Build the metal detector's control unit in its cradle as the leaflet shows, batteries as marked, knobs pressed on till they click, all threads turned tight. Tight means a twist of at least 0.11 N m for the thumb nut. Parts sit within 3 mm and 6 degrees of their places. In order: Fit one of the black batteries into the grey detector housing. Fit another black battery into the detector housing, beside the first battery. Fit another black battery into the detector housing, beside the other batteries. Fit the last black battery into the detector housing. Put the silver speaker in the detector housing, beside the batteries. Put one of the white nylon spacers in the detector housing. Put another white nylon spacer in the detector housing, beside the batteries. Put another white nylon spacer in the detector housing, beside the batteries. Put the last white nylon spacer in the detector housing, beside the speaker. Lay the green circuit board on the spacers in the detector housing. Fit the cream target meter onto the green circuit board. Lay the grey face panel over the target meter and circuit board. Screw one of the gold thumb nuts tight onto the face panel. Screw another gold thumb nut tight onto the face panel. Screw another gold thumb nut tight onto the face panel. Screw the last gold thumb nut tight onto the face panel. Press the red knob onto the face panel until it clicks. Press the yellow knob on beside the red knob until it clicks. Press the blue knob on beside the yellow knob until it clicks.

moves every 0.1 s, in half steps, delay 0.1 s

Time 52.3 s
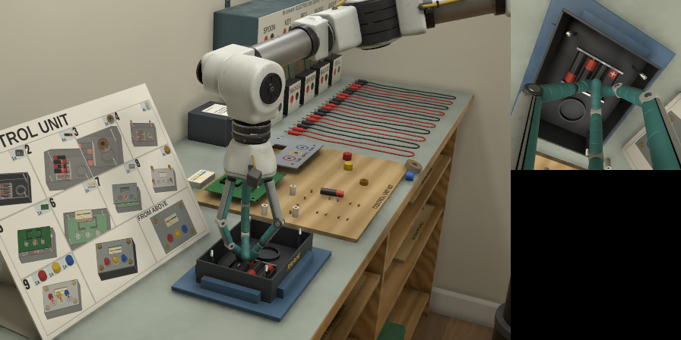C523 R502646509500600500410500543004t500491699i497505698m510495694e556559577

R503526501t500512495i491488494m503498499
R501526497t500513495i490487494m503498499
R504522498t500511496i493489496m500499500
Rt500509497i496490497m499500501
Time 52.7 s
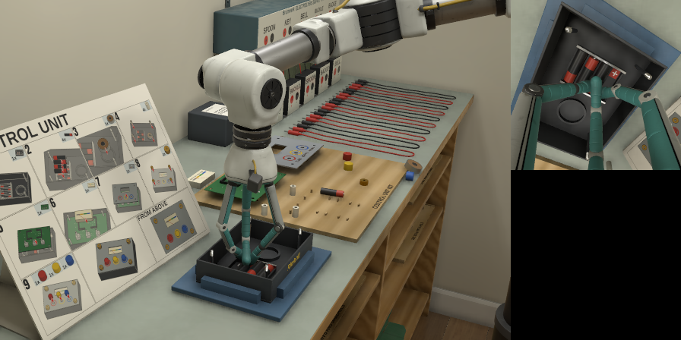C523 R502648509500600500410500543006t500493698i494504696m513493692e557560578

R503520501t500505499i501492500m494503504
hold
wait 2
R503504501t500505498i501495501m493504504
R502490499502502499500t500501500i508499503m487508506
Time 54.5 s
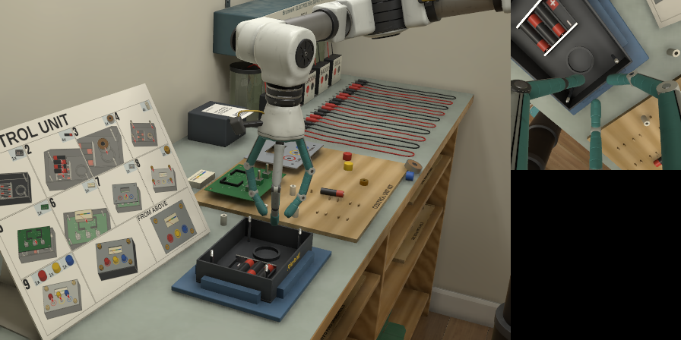C523 R515637533499600500518500598035t500476700i521512699m479512699e567559606

R547494577500630500500
R547496577500630500500
R547496577500630500500
R547498577501630497500
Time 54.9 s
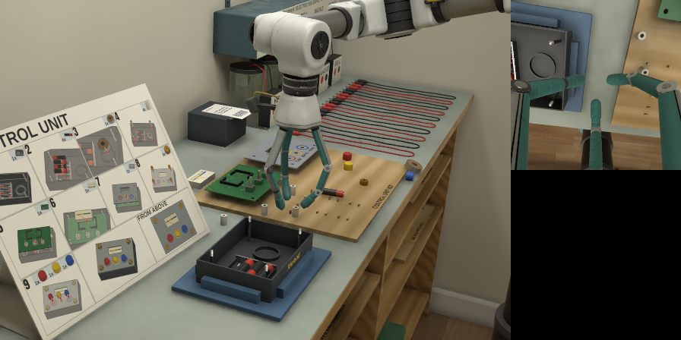C523 R522637546499600500579501561035t500476700i521512699m479512699e576562617

R545498576502630499500
R547500575502630499500
R547502575502630499500
R547502577500630500500
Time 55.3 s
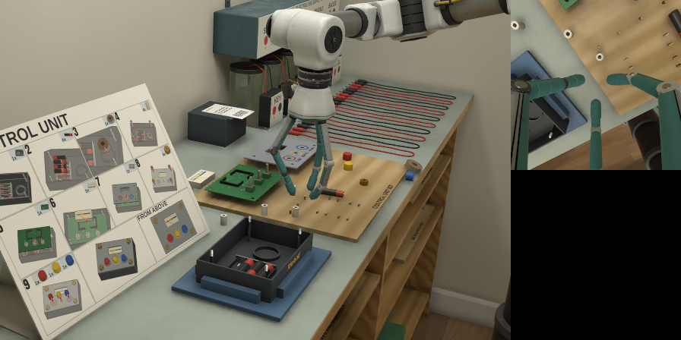C523 R530637559500600500600500494035t500476700i521512699m479512699e586565627

R547504577500630500500
R546504578500630500500
R546506578502630499500
R546508578502630499500
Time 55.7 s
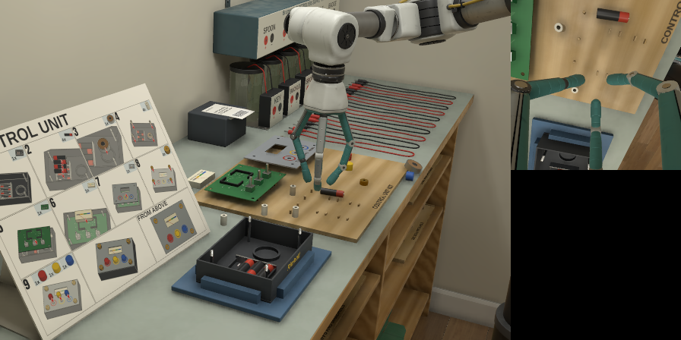C523 R537637571500600500571500429035t500476700i521512699m479512699e599568635

R547510575500628500500
R546510573500624500500
R539510561500606500500
R530506547502582499500
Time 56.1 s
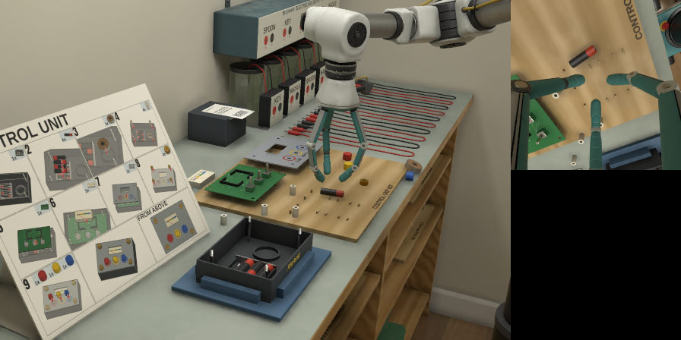C523 R545639584500600500507500400035t500476700i521512699m479512699e613570642

R516502528502550499500
R508500512
R504500503500510500500
hold
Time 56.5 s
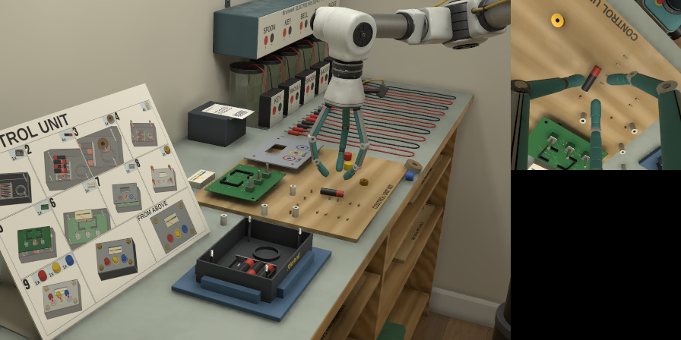C523 R548640591500600500471500404035t500476700i521512699m479512699e619571644

R501498497
hold
R499510498
R497534499
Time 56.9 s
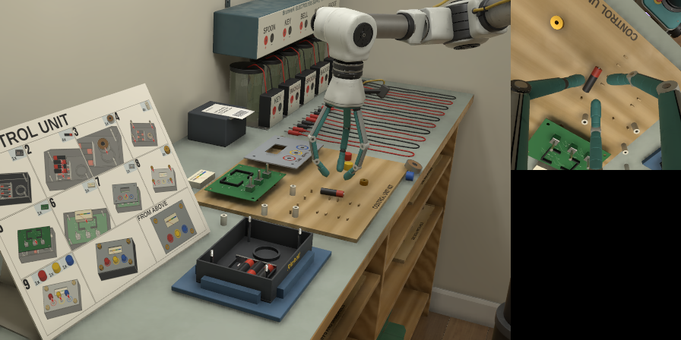C523 R549640591500600500469500405035t500476700i521512699m479512699e619571644

R497556499
R497564499
R499554498
hold
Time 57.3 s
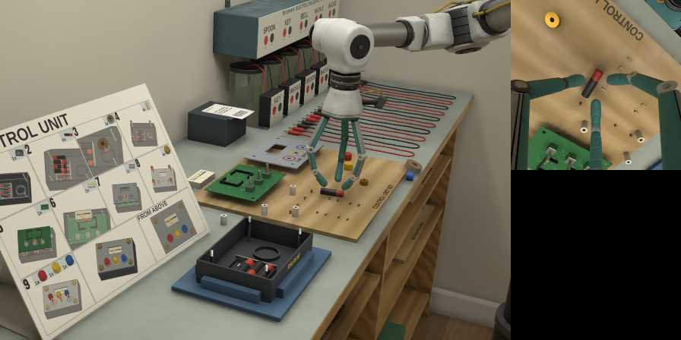C523 R548647591500600500470500405035t500476700i521512699m479512699e620573643

R501514497
hold
Rt500506500i496498500m504498500
hold
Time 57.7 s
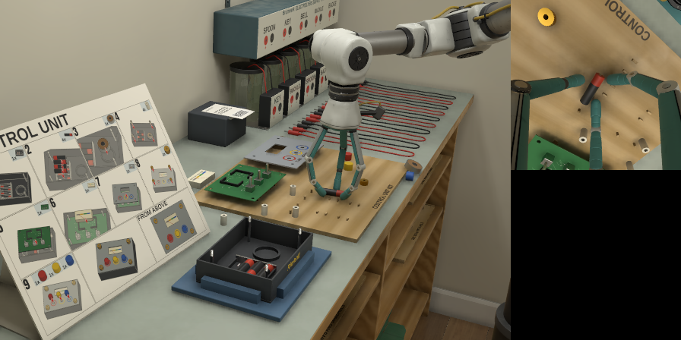C523 R548652591500600500470500405035t500476700i521512699m479512699e620575642

Rt500506500i496498500m504498500
Rt500506500i496498500m504498500
Rt500505500i496498500m504498500
Rt500501500i496497500m504498500
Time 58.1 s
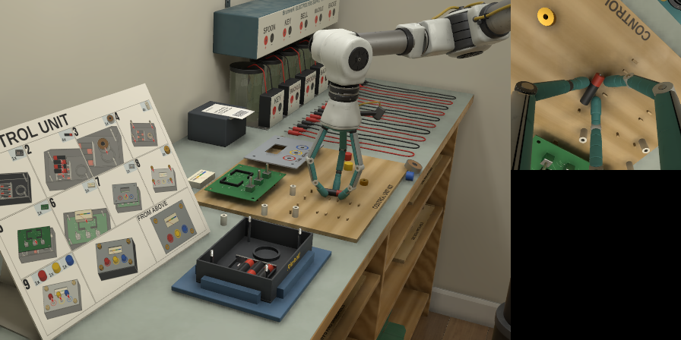C523 R548652591500600500470500405023t500484700i516509699m484510699e620575642

Ri501500500m504497500
Rm504497500
Rm504496500
Rt500504499i497498499m502498499
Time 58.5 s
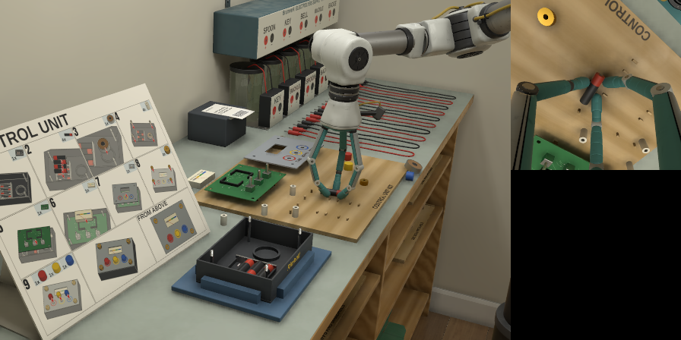C523 R548652591500600500470500405020t500484700i515509700m488508700e620575642

Rt500509497i491494497m507495497
Rt500513495i485491495m512492494
Rt500514495i487491495m513489494
Ri490491496m511490495
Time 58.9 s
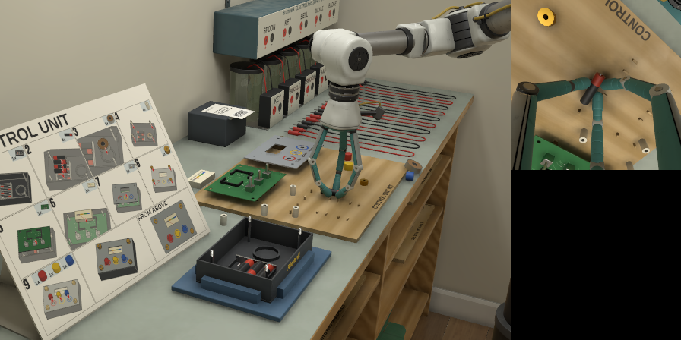C523 R548652591500600500470500405011t500485699i508508698m493508698e620575642

Ri492492496m508491496
hold
hold
R499472494500494500500
R493448486500482500500
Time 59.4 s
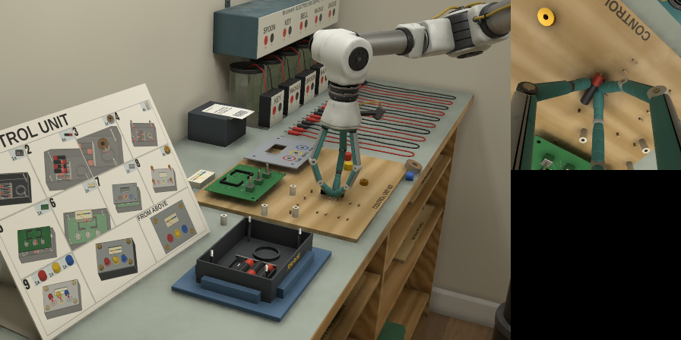C523 R548652591500600500470500405008t500486699i506507697m496507697e620575642

R478438464500448500500
R464444442500412500500
R455458424498386501500
R451466419498376501500
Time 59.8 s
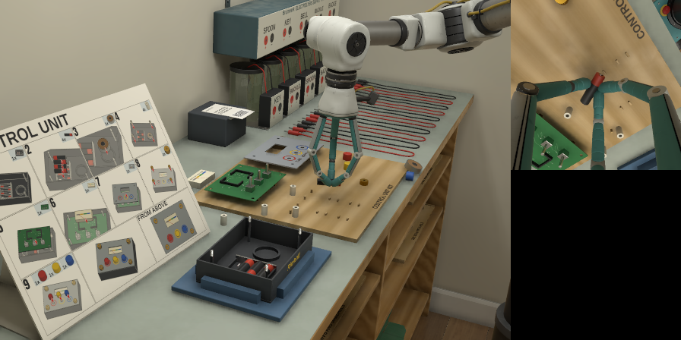C523 R544643586500600500500500400008t500486699i506507697m496507697e615573641

R450472418498372501500e420478469
R450476418499370503500e420476466
R450478418500370504500
R452480417500370504500
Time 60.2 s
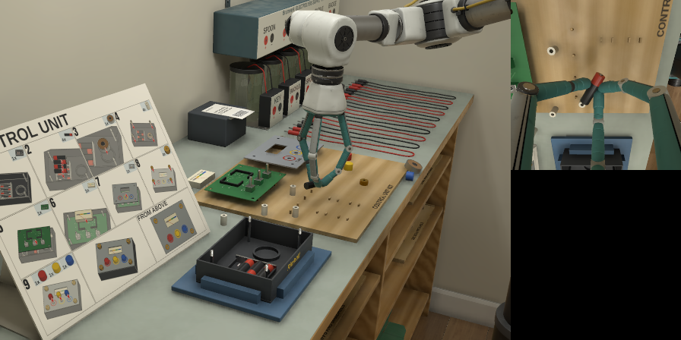C523 R536639573500600499565499424008t500486699i506507697m496507697e601570636

R452482417500370504500
R450484418500370504500
R449484416498370505500
R449486416498368505500
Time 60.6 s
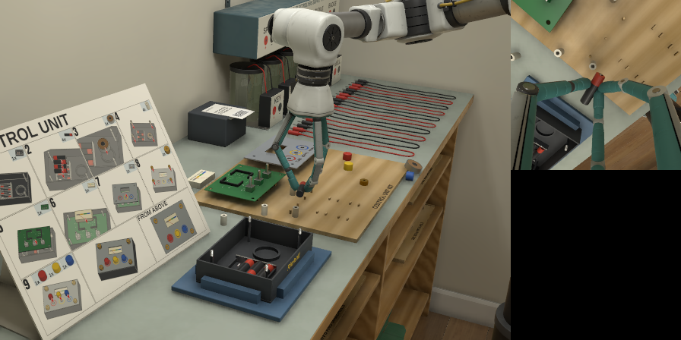C523 R528637560499600498599501487008t500486699i506507697m496507697e589566628

R450488418500368504500
R450490418501368506500
R450490418501370506500
R450492418501370506500
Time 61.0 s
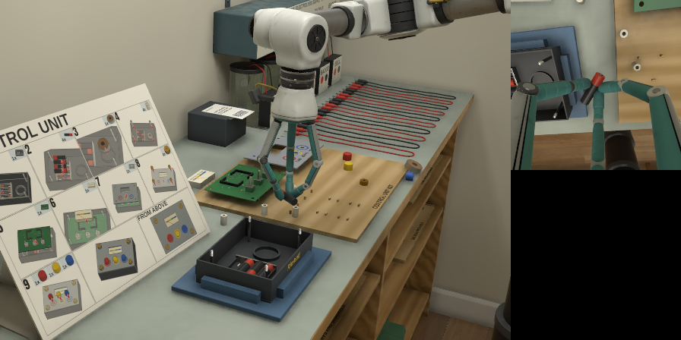C523 R519635546499600497583503556008t500486699i506507697m496507697e577562619

R452494417501370506500
R452496417499370507500
R450496418499370507500
R450498418500370509500
